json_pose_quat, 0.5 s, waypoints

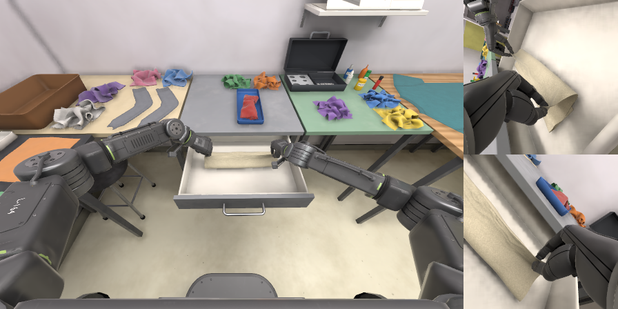R 596 -181 735, 26 0 -97, 93 26 25, 0, tips 13 35 103, 15 44 104, 5 38 53, -9 36 47, -18 35 42. L 595 110 734, 34 0 -94, 13 99 5, 0, tips 10 -38 102, 15 -43 104, 5 -38 52, -9 -36 47, -18 -35 43. Base. Head 0 49. Camera 132 0 1268, 66 0 -75, 0 -100 0
{"right": {"position": [0.596, -0.181, 0.735], "rotation": [0.104, 0.603, 0.787, 0.079], "gripper": 0.000, "thumb": [0.013, 0.035, 0.103], "index": [0.015, 0.044, 0.104], "middle": [0.005, 0.038, 0.053], "ring": [-0.009, 0.036, 0.047], "little": [-0.018, 0.035, 0.042]}, "left": {"position": [0.595, 0.110, 0.734], "rotation": [0.171, 0.067, 0.983, 0.013], "gripper": 0.000, "thumb": [0.010, -0.038, 0.102], "index": [0.015, -0.043, 0.104], "middle": [0.005, -0.038, 0.052], "ring": [-0.009, -0.036, 0.047], "little": [-0.018, -0.035, 0.043]}, "base": [0.000, 0.000, 0.000], "head": [0.001, 0.852]}

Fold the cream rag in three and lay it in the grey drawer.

{"right": {"position": [0.629, -0.180, 0.711], "rotation": [0.105, 0.603, 0.787, 0.080], "thumb": [0.014, 0.044, 0.099], "index": [0.016, 0.034, 0.100], "middle": [0.005, 0.037, 0.053]}, "left": {"position": [0.628, 0.111, 0.709], "rotation": [0.173, 0.067, 0.983, 0.014], "thumb": [0.014, -0.046, 0.099], "index": [0.016, -0.033, 0.100], "little": [-0.018, -0.034, 0.043]}}
